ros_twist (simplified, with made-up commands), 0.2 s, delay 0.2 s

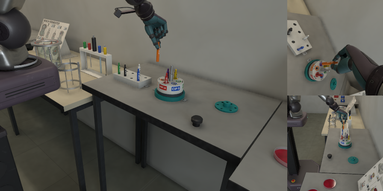R 551 -190 216, 12 -33 -94, 96 27 3, 1, tips 15 35 124, 16 57 126, 7 44 65, -10 41 59, -21 41 53. Base. Camera -222 -680 422, 73 53 -43, 59 -80 2

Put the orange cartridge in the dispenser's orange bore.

twist: {linear: {x: 0.000, y: -0.012, z: -0.119}, angular: {x: 0.01, y: 0.02, z: 0.01}}
gripper: {position: 0.000}
thumb: {thumb_x: 0.000, thumb_y: 0.000, thumb_z: 0.000}
index: {index_x: 0.000, index_y: 0.000, index_z: 0.000}
middle: {middle_x: 0.000, middle_y: 0.000, middle_z: 0.000}
ring: {ring_x: 0.000, ring_y: 0.000, ring_z: 0.000}
little: {little_x: 0.000, little_y: 0.000, little_z: 0.000}
cmd_vel: {linear: {x: 0.000, y: 0.000}, angular: {z: 0.00}}
